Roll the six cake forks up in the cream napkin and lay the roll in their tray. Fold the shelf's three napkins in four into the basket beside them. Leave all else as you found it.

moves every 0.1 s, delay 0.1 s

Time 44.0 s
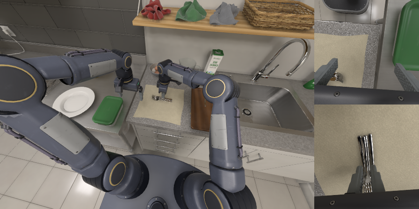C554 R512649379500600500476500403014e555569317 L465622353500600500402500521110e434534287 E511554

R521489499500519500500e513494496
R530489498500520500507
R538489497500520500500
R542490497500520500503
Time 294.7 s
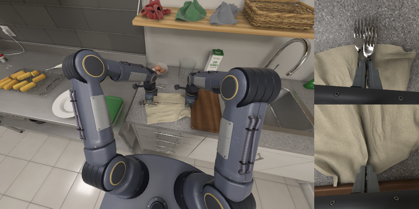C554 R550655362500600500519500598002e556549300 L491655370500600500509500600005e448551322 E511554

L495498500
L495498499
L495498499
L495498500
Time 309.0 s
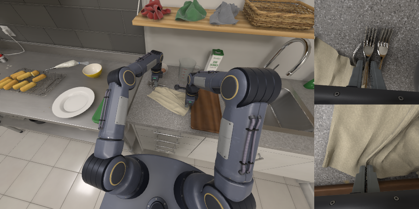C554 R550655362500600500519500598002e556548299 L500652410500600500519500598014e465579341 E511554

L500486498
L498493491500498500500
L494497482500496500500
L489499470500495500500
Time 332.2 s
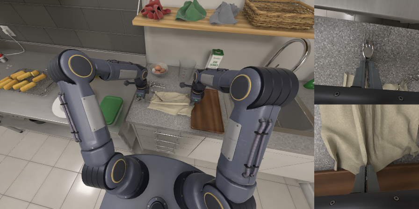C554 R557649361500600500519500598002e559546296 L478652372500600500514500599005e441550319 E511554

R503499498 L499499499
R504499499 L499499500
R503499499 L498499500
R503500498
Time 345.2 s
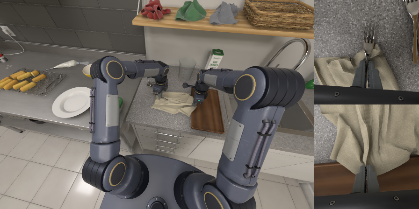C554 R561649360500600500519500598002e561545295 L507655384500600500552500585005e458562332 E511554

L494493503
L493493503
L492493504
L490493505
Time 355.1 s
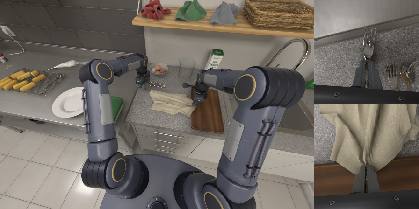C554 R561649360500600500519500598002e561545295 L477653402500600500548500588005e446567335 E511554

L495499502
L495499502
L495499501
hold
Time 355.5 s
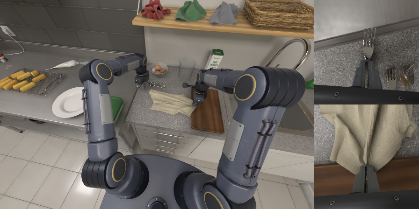C554 R560649360500600500519500598002e561545295 L476653403501600500548500588005e445568335 E511554

hold
hold
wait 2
L499499500
L497498501
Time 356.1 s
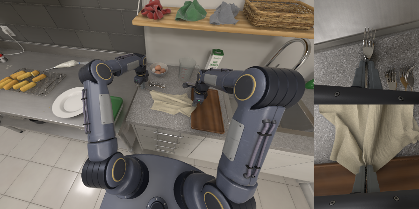C554 R561649360500600500519500598002e561545295 L475653403500600500548500588005e445568335 E511554

L496498501
L496498501
L496498501
L495498501
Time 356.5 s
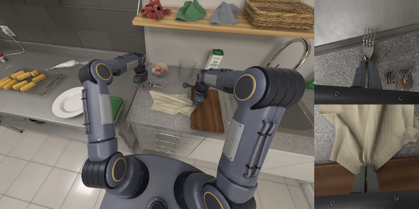C554 R561649360500600500519500598002e561545295 L474653404500600500548500588005e445568335 E511554

L496497501
L497497501
hold
hold
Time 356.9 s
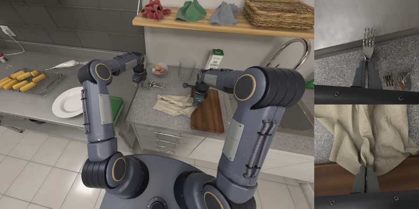C554 R561649360500600500519500598002e561545295 L472652405500600500548500588005e444568335 E511554

hold
R497499500 L500498496500493500500
R493499500 L500496494500485500500
R491500501 L500495492500482500500
R491500501 L500495492500482500500
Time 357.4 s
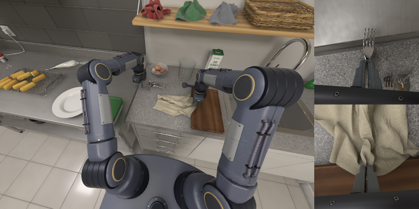C554 R560649360500600500519500598002e561545295 L472652404500600500538500592005e444567334 E511554

R492500501 L499496492500483500500
R492499500 L499496493500483500500
R492499500 L500497493500482500500
R493500500 L500497493500482500500
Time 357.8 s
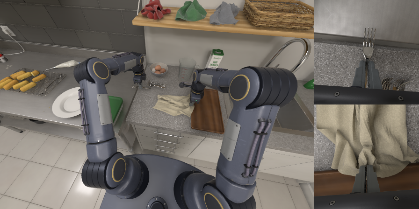C554 R556649361500600500519500598002e559546296 L471651401500600500514500599005e444564332 E511554

R493500500 L500497492500483500500
R493500501 L500497492500483500500
R494500501 L499498492500482500500
R495500500 L500498493500482500500
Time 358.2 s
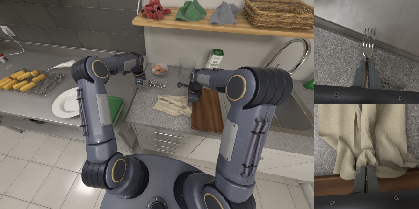C554 R553650362500600500519500598002e557546297 L471650398500600500487500599005e445561330 E511554

R495500500 L500498493500483500500
R495500500 L500498493500483500500
R495500500 L499499492500482500500
R495500500 L499500491500482500500
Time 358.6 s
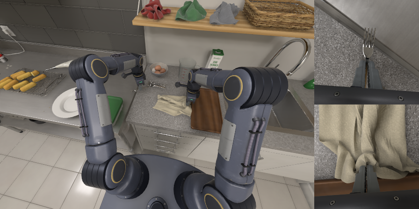C554 R551650362500600500519500598002e556547297 L471649396500600500462500593005e446558328 E511554

R496500500 L500500491500482500500
R496501499 L500500491500481500500
R496501499 L500500491500481500500
R496501500 L499501491500482500500
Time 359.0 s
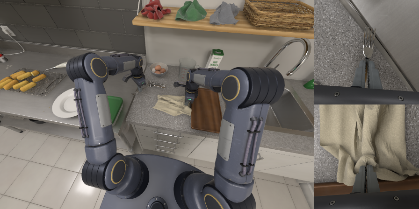C554 R549650362500600500519500598002e555547298 L471650392500600500438500579005e447556326 E511554

R496502500 L500502490500482500500
R496502500 L500502491500481500500
R496502499 L499501491500481500500
R497501499 L499501492500482500500
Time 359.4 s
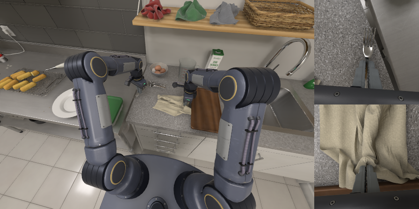C554 R547651363500600500519500598002e554548299 L470651389500600500419500559005e448553324 E511554

R498502499 L500502493500482500500
R498502500 L500503494500482500500
L500503496500482500500
R500501499 L500502497500483500500
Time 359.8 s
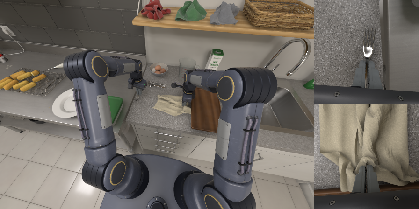C554 R546652363500600500519500598002e553548299 L470652386500600500406500535005e449552323 E511554

R500501499 L500503498500489500500
R500502499 L501503498
L501504499
R501501499 L500504499
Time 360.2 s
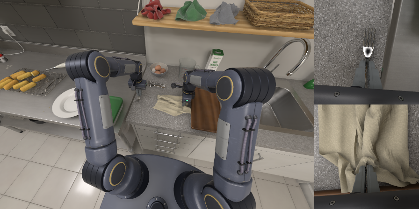C554 R545653363500600500519500598002e553549300 L470654386500600500402500519005e451552323 E511554

L500505499
R500501499 L500505499
hold
L500500499
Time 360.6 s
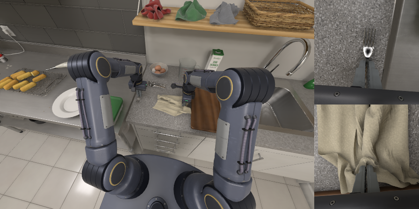C554 R545654363500600500519500598002e553549300 L470656386500600500402500519005e451553324 E511554

hold
hold
R501499498500500500525 L500499499500500500512
hold
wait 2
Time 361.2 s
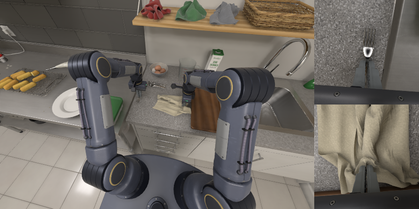C554 R545654363500600500519500598002e553549300 L470656386500600500402500519005e451553324 E511554

hold
hold
hold
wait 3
R500492499 L501491499
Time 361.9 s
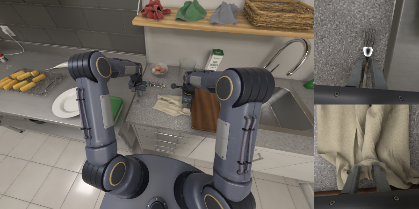C554 R545654363500600500519500598027e553549300 L470656386500600500402500519017e451553324 E511554

R500486499 L501483499
R500483499 L500481498
R500484499 L500486498500501500500
R500487500 L501492499500508500500
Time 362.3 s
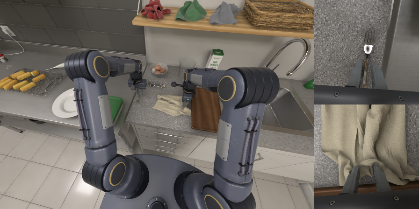C554 R545649363500600500519500598027e553547298 L470651386500600500402500519017e451551322 E511554

R501491499 L502496499500515500500
L502498497500518500500
R500498498 L503498495500519500500
R500499497 L504498494500519500500
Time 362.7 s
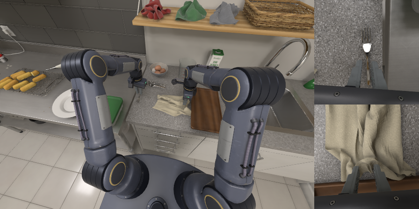C554 R546646363500600500519500598027e553546296 L471649385500600500407500537017e449550321 E511554

R501499496 L505499494500520500503
R501500495 L507499493501520500500
R501500494 L508498492501519500500
R502500493 L509498490500519500500
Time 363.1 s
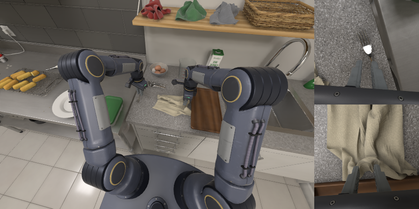C554 R546646362500600500519500598027e554545296 L473649383500600500421500562017e448550320 E511554

R502499492 L509499489500519500500
R502499492 L510499489500519500500
R502499491 L511498488500519501500
R502500490 L513498487500519500500
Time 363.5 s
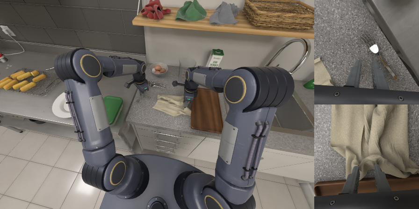C554 R546645359500600500519500598027e554544294 L476649379500600500442500581020e447549319 E511554

R502500489 L514499486500519500503
R503500488 L514499485500519500500
R503500488500500500497 L514499484500519500500
R503501487 L516499483500520500500
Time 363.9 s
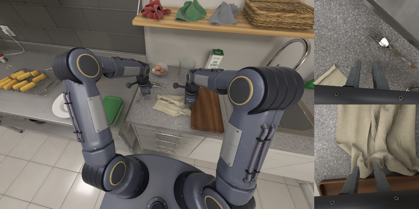C554 R547646355500600500519500598027e555542291 L482648374500600500466500594023e447548318 E511554

R503500486 L517499482500520500500
R503500486 L517499482500519500500
R503501485 L518499481500519500500
R503501484 L519499480500519500500
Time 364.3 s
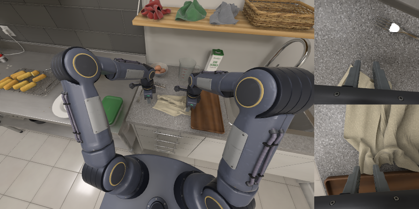C554 R548646350500600500519500598024e556540288 L489648367500600500495500600023e447546316 E511554

R503500485 L518500481500518500500
R502500491 L511500488500511500500
L504499495
R500500499 L500499499
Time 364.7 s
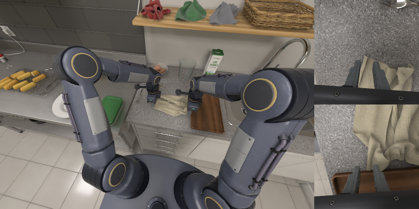C554 R549647345500600500519500598024e557538285 L495648360500600500519500598023e448545316 E511554

hold
hold
hold
R501506499 L500505499
R502513499 L500511498
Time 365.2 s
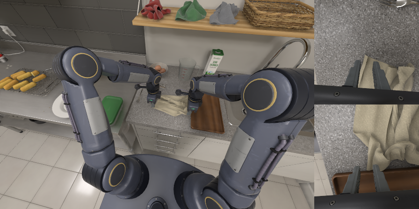C554 R549647345500600500519500598024e557538285 L496648360500600500519500598023e448545315 E511554

R502516499 L500515498
R502515500 L500514498
R502516499 L500514498
R502514499500500500496 L500512498500500500497
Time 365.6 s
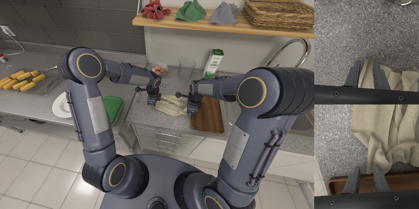C554 R550653345500600499519501598024e557540288 L496654360500600500519500598023e450547318 E511554

R501509500 L501507499
R501503501 L501502501500500500496
R501500501501500500495
R500500501 L500501501500500500496
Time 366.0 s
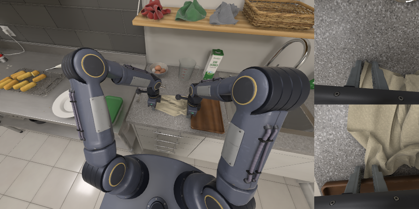C554 R551657345500600499519501598020e556542291 L496657360500600500519500598019e451549320 E511554

R500500501500500500496 L500501501
R500500502 L500501501500500500496
R501500501500500500497 L500501501
R501500501 L500501501500500500497
